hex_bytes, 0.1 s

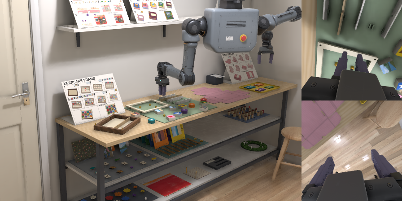R 911 605 3158, 0 100 0, 96 0 28, 94. L 97 817 2960, 0 100 0, 74 0 -67, 24. Base. Camera 908, 0 28 96, 100 -1 0

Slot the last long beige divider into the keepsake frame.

80080080080080080000095D7AD8037FC7ED834BFE800800800
